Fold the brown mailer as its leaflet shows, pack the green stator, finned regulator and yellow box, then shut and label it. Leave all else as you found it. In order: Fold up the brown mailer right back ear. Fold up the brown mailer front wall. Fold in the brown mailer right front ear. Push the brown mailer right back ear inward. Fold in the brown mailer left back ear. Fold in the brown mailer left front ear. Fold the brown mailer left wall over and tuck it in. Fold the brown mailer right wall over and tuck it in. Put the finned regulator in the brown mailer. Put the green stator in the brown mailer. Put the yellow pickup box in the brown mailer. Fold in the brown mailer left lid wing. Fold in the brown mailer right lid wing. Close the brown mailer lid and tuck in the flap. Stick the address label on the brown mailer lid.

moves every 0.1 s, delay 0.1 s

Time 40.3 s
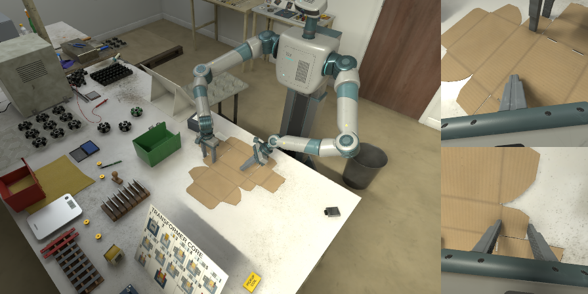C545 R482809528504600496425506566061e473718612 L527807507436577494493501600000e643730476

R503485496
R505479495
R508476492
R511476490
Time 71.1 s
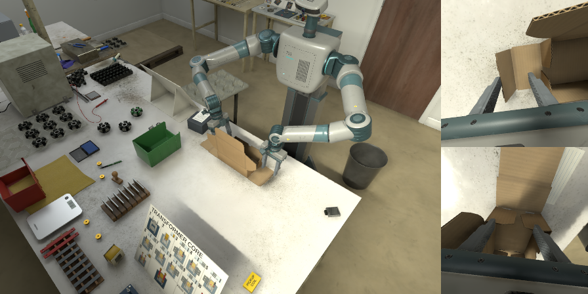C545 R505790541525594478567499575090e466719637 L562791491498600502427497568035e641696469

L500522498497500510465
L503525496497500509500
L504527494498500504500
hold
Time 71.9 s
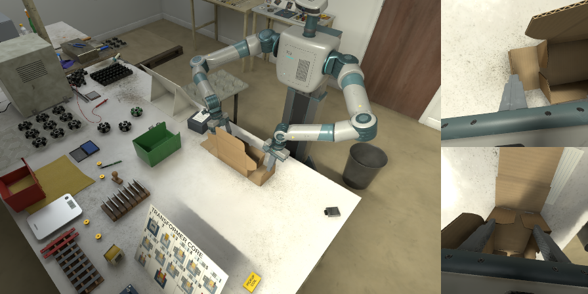C545 R505790542526594478566499575091e466719637 L562790491488599500427491568000e647697468

hold
L503510494502500495510
L504495493504500492522
L504490493504500494500
L504488493501500498540
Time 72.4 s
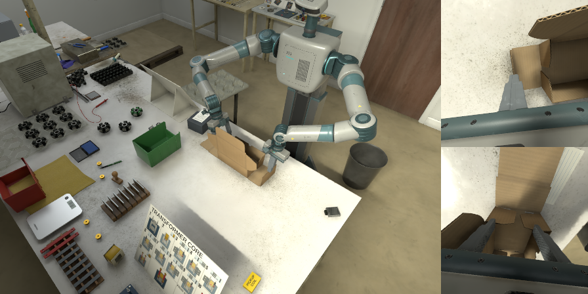C545 R505790541526594478566499575090e466719637 L564790490493600503427493568000e645696468

L512494488500500500540e514491498
L519501484500500500536e519495498
L516504485
L508503492
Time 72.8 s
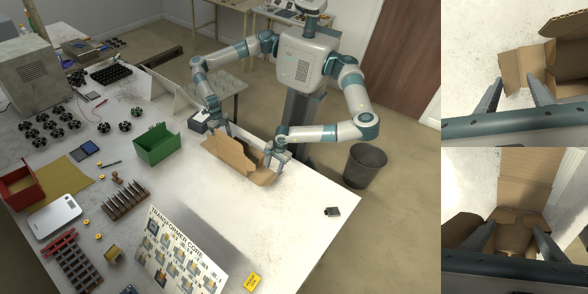C545 R505790541525594478567500575091e466719637 L568788485495600504427493568070e651693468

hold
hold
hold
L497515503
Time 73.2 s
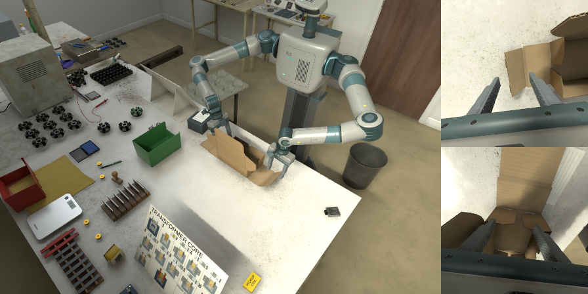C545 R505790541525594478567500575091e466718637 L569788484495600505427493568070e651694468

L494528506
L490531512
L485521515
L483506516
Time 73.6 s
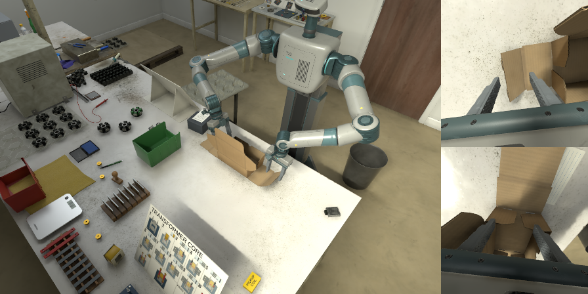C545 R505790541525594478567500575090e466718637 L567796487495600505427493568070e647699468

L484496514499500500487
L487493512
L491495508500500501465
L496500503498499504500
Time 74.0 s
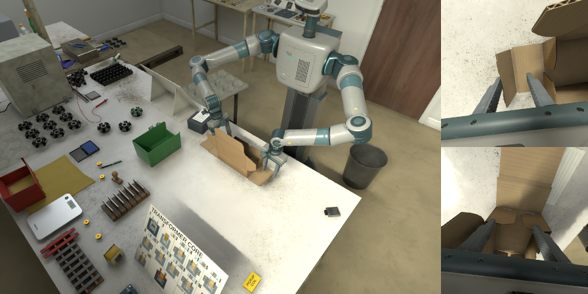C545 R505790541525594478567500575090e466718637 L562796491495600504427494568042e642699469

L500503499496499508469
L503505497495499506500
L504505497497500503500e507499499
L500505500
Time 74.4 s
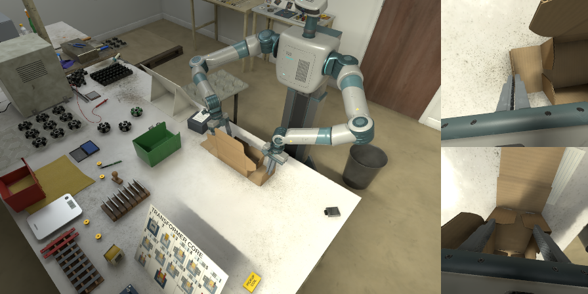C545 R505790541525594478567500575090e466718637 L563796491490599499426493567003e646699469

hold
hold
L498495502502500503500
L496484504503500504500
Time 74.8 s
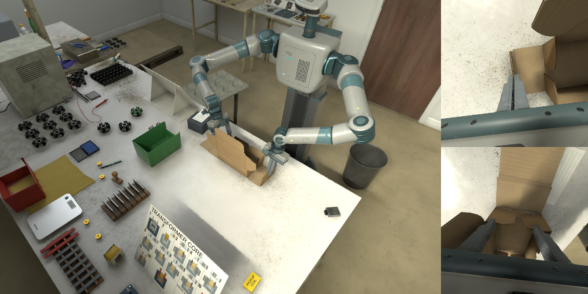C545 R505790541525594478567500575090e466719637 L563796490490599498427494568002e646698468

L493471506507500508500
L488464510510500511500
L481463517512500514500
L476467521513500514510
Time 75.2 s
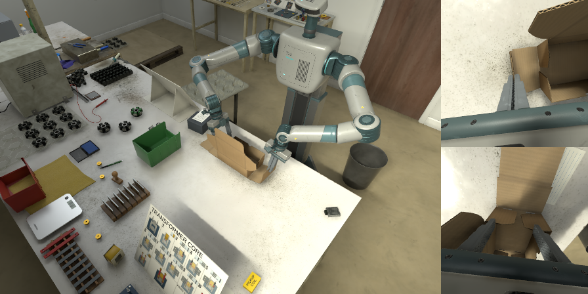C545 R505790541525594478567500575091e466718637 L562787492483598505428484567003e653695468

L480477517511500513505
L492487506508500509503
L511487489506500506500e530498500
L525484476505500503500e538494501
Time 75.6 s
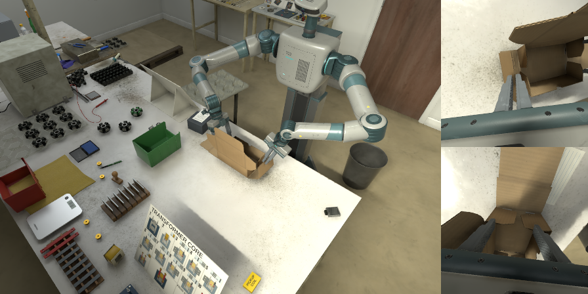C545 R505790541525594478567500575090e466719637 L557779496471594516431468565016e659695467

L535490467505500502500e546497503
L537503465506501502500e545503504
L535521468506501503500
L528533473505501505495
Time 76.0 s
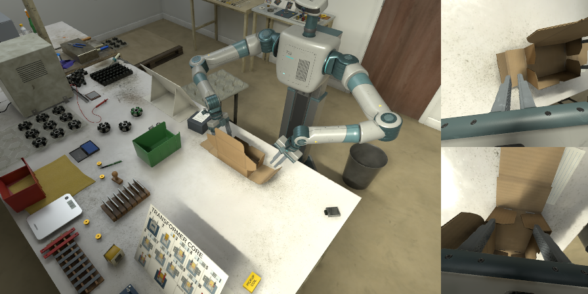C545 R505790541525594478567500575090e466718637 L568776487468592521432462563015e671694468

L515543484505500506500
L502550496506500506497
L489551510506500506500
L479546519505500505495e480528502
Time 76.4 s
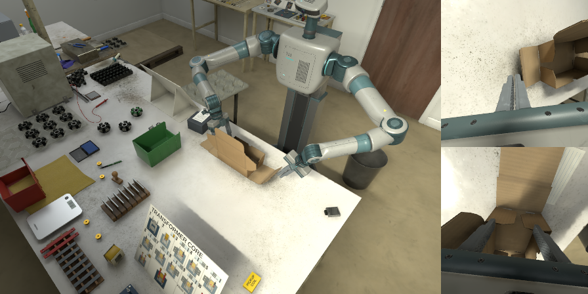C545 R505790541525594478567500575091e466719637 L574792480461588529436452560005e679706471

L469536528503499504500
L464524532503499504509
L468506529503498506500
L475489523503498509529
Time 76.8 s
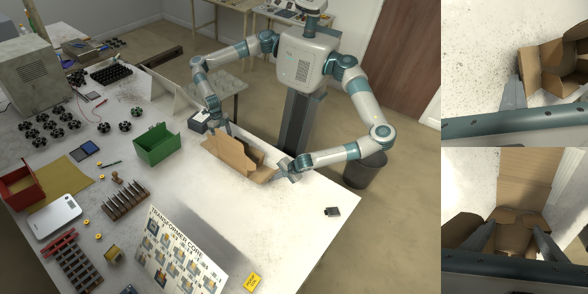C545 R505790541525594478567500575090e466718637 L565804489457584533438446557006e671714471

L475480523505497512500
L472479526506497513533
L472478526505496511500
L476477522502496508500e499497499
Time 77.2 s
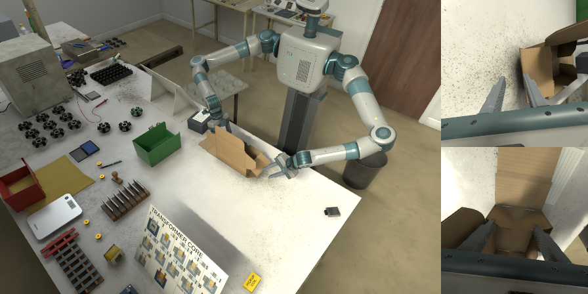C545 R505790541524595479567500574091e466718637 L559797494446576536444436552057e674715472

L486482513e499493498
L494488505500499502500e500493498
hold
L500499500
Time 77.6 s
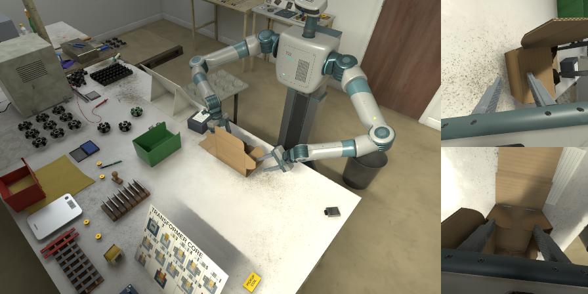C545 R505790541525594478567500574091e466719638 L553791500439571535447431549059e673714471

hold
R502520506506500498474 L498499501
R499523507503501501500 L493498505498499499500
R495525509500502503500 L488496510496499497500
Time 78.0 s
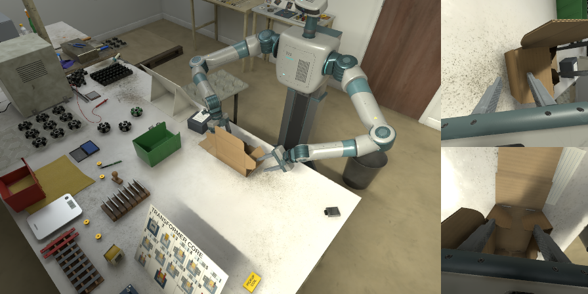C545 R505790541524594478567500574091e466719638 L553790500439571535447431549059e673713471

R496525510500502503500 L484495513495498496500
R497525511 L482495515494499495496
L483497515495499495500
L483500515495500495491
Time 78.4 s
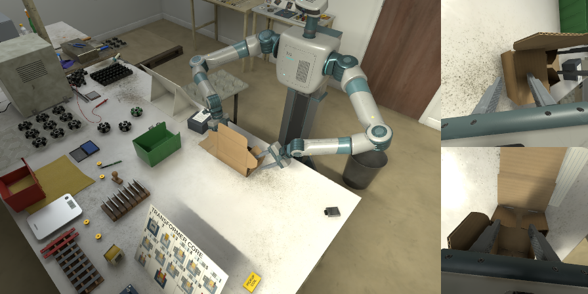C545 R503791541521594472568507573065e466719641 L548788504442576530443436552055e664710470

L485503513494500494500
L486504513493500492497
L489506510490500489500
L493508506488500486500
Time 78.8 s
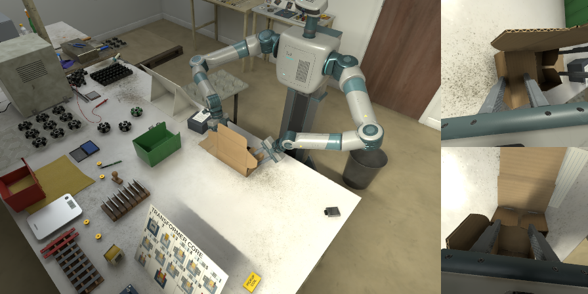C545 R503791541520594472569507573065e466719641 L543789509448582523438445556044e653708469

L495509504487500485500e454485502
L497509502487500485500e454486504
L497506501491500489500
L498504501495500494500
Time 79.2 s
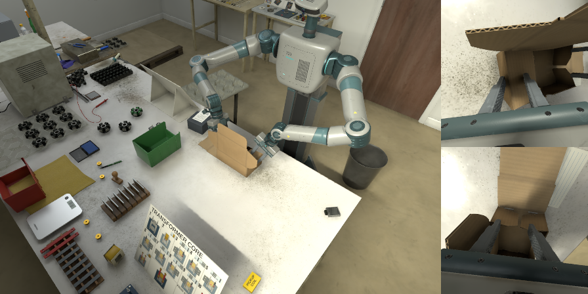C545 R503791541521594472568506573066e466719641 L542791510464593510431466563043e639703470

hold
hold
hold
L499508500495500495496
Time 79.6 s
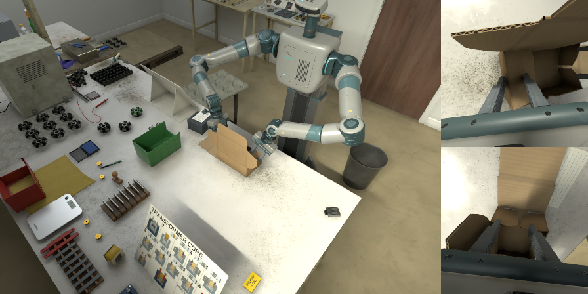C545 R503791541521594472568506573066e466719641 L542791510466594507429470564043e637703470

L499513500490500489500
L498517500486500484500
L498519501486500484500
L498520501489500488500
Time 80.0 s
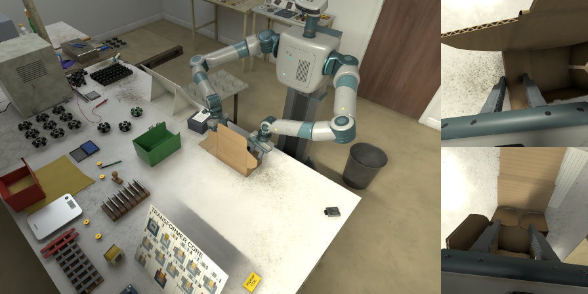C545 R503791541521594473568506573066e466719641 L542795510479598496427487567040e628702473

L499521500494500493500
L500523500497500497500e486509507
L501523500499500499489e494510504
L503518498e501509501
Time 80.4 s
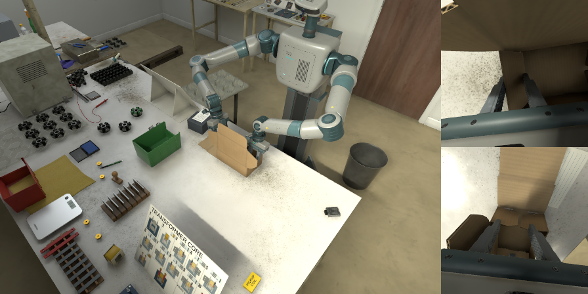C545 R503791541521594472568506573066e466719641 L542801509488598487426500567040e617703477

L503509498501501500477
L505507497
L504507498501500500490
L503507498501500500490
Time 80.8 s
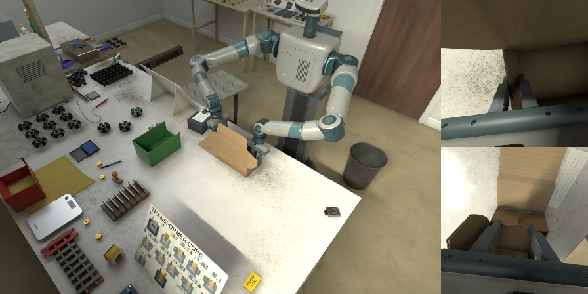C545 R503791541521594473568506573066e466719641 L543803508488598486426500567020e618704476

L502506499501500499490
L502506500501501499491
L501505500500501499491
L501505500500501499492
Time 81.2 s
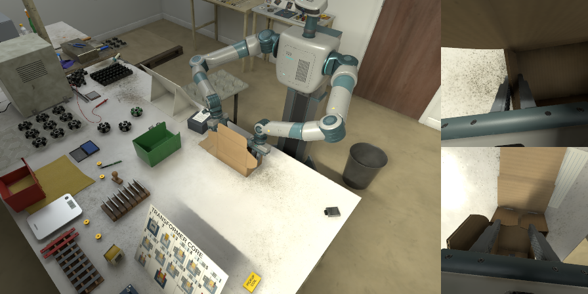C545 R503791541521594472568506573066e466719641 L544803508488598487426500567016e619704476

L501505500501500499492
hold
hold
L500504501
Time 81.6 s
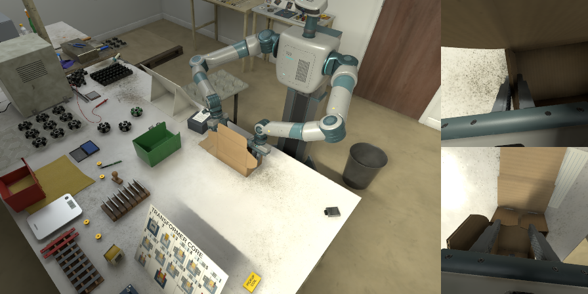C545 R503791541521594473568506573066e466719641 L544803507488598487426500567014e619704476

hold
hold
hold
hold
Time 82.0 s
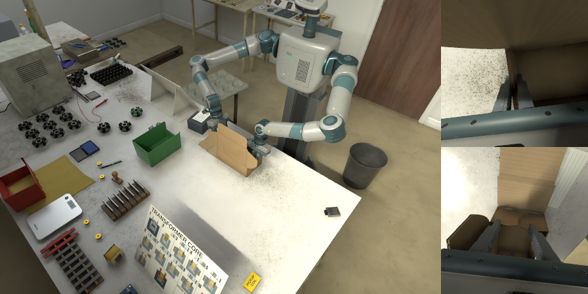C545 R503791541521594473568506573066e466719641 L544803507488598487426500567012e619704476

hold
L500503502500501500490
hold
L499503502500500500495
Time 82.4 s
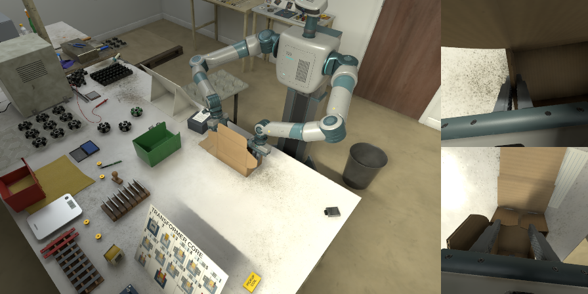C545 R503791541521594473568506573066e466719641 L544803507488598487426500567010e619704476

L499503502500500499495
L499503502501500499495
hold
hold
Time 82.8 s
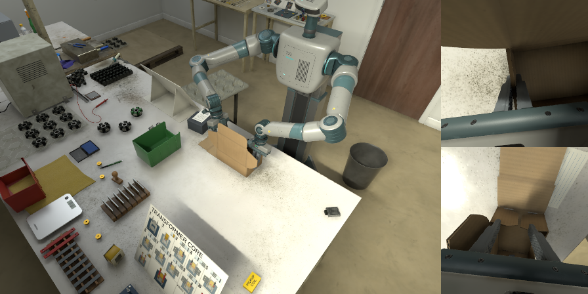C545 R503791541521594473568506573066e466719641 L544803507488598487426500567009e619704476

hold
hold
hold
hold
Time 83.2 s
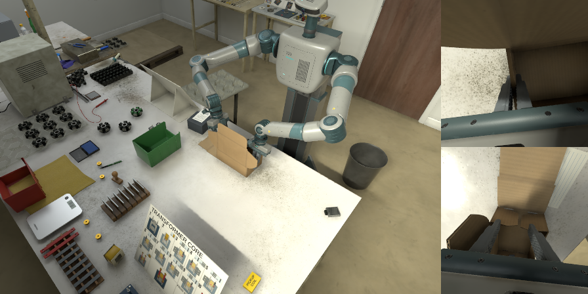C545 R503791541521594473568506573066e466719641 L544803507488598487426500567008e619704476

R502501509505500499500
R505482511505500497481
R518475507500504496500
R530475497493509496471
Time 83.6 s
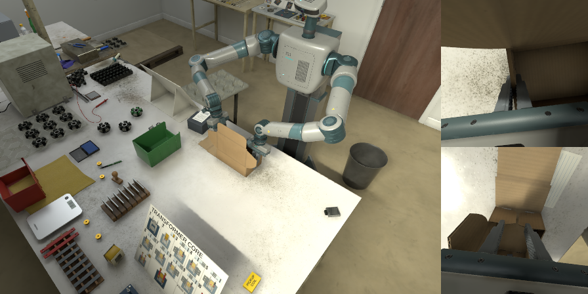C545 R504787544523594475569502572047e465717642 L543804507488598487426500567008e619704476

R540484489489513496500
R544491484487515495488
R546494479486515492500
R547495475485514490495e511529496
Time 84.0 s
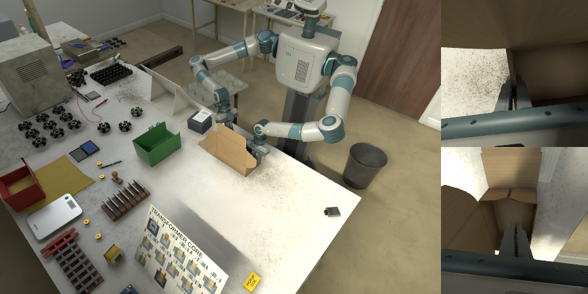C545 R519783539522588457581508558004e467723644 L543804507488598487426500567008e619704476

R547496471485513488500e514533493 L502503501500500500500
R548497469485512487500e518539490
R547498468485512487500e523545488
R547500467486511488500
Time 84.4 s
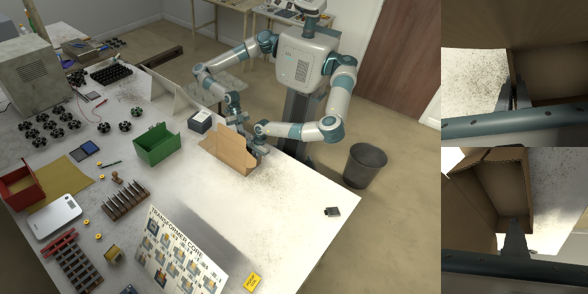C545 R536782528526575439590504543000e472736640 L543804508488598487426500567008e619704476

R546506465489509491500
R544512466493505494500
R532511475
R520504484
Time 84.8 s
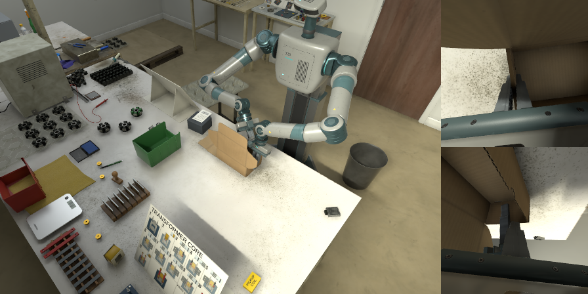C545 R550785516528565430593499536000e483751632 L544804507487598488426498567008e620704476

hold
hold
hold
hold
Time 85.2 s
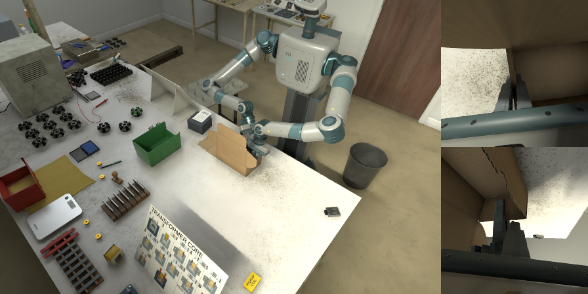C545 R551785515527565429593500536000e484752631 L544804507488598487426500567008e619704476

R500500501500501500500
R500501501 L501502500501500500507
R500505501
R501509500e501500501 L502503500
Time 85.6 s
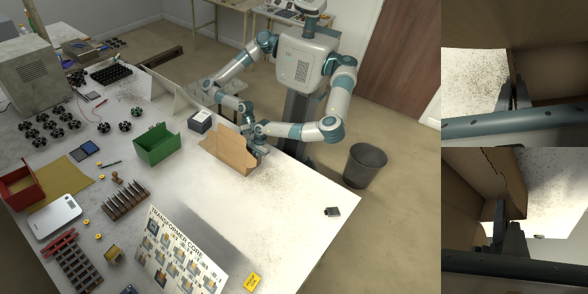C545 R551786515527565429594500535000e484753632 L543804507488598487426500567009e619704476

R501512500e501501502 L502504500
R500514501 L502505501
R499520501 L501506501
R499524501 L501507501
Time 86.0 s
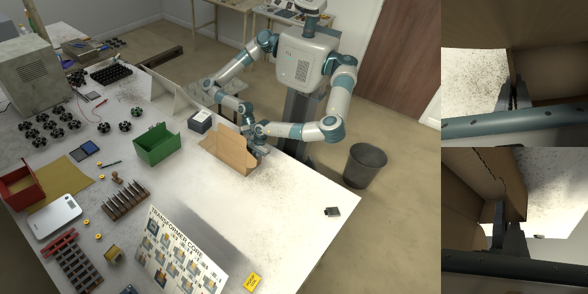C545 R551787515527564428594500535000e485752632 L544804507488598487426500567009e619704476

R499523501 L501506501500500499507
hold
hold
hold
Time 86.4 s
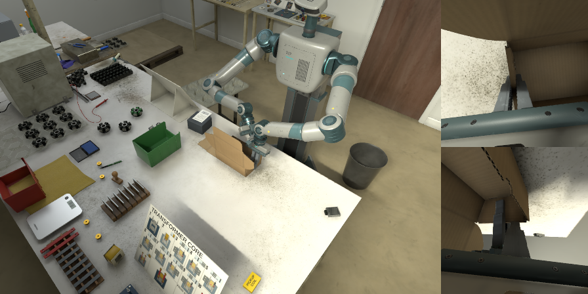C545 R551787516528562427593500536000e485753634 L544804508488598487426500567009e619705476

hold
hold
hold
hold
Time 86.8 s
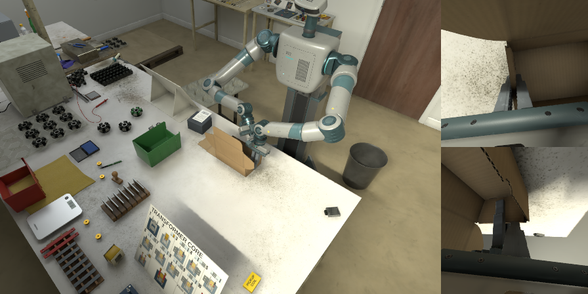C545 R551787516528562427593500536000e485753634 L544804508488598487426500567009e618705476

R500523501 L501504500500500500508
R500524501
hold
hold
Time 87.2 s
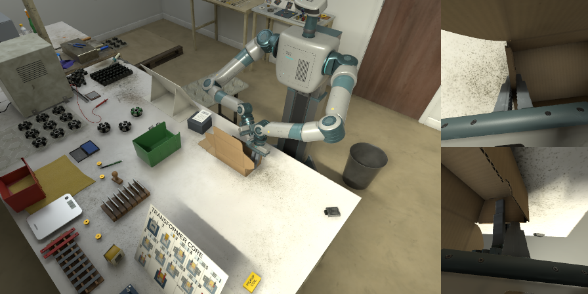C545 R551787516528561426593500536000e485754635 L544805508488598487426500567010e619705476

hold
hold
hold
L500500499
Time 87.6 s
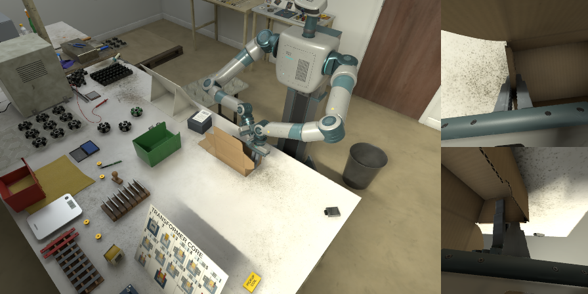C545 R551787516528561426593500536000e485754635 L544805508488598487426500567010e619705476

hold
hold
hold
hold
hold
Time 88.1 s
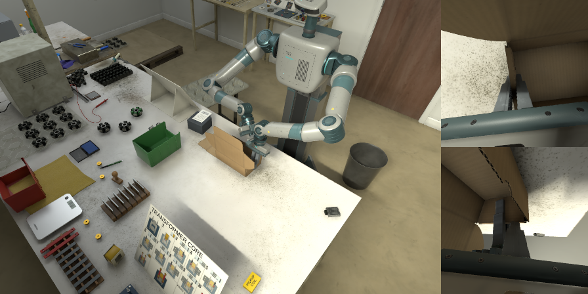C545 R551787516528561426593500536000e485754635 L544805508488598487426500567010e619705476

hold
hold
hold
L500500499500500500510
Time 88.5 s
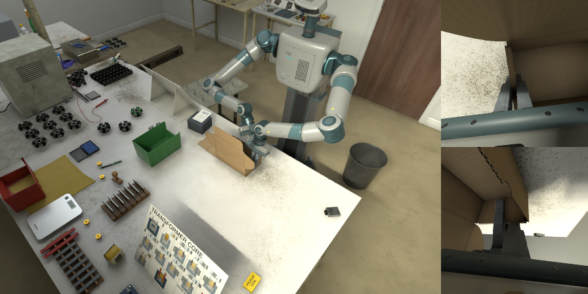C545 R551788516528561426593500536000e485754635 L544805508488598487426500567009e619705476

L500500499500500500506
hold
R499524501
hold
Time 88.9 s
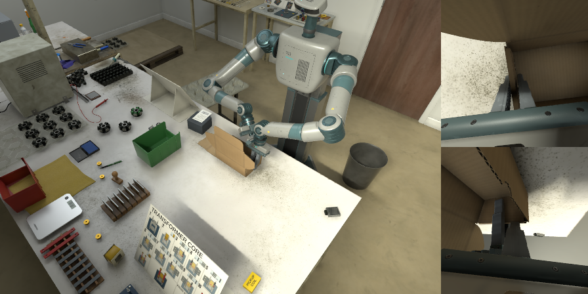C545 R551788515528561426593499536000e485754635 L543805507488598487426500567015e619705476

hold
R498515502
R495495504506500503500
R491479508505498504510 L501501500500500500484
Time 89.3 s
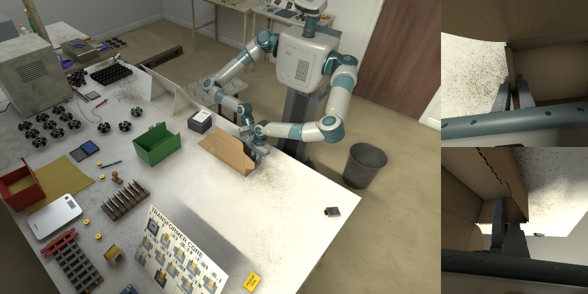C545 R551788516528562427593499536000e485753634 L543805507488598487426500567015e619705476

R484473513504493508507
R480476518503489511509e472457500 L502499502
R473484521503485514500
R468491520503484516514 L504504502
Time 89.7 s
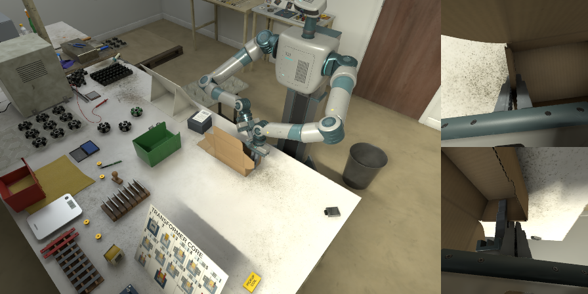C545 R547782521529569433590505544008e476741634 L543804507490599488425500566009e618705476

R466495520503483516500 L504506502
R464496520503484516511 L505507502497505504500
R467496521503483516500
R472499523504483515508 L503503502
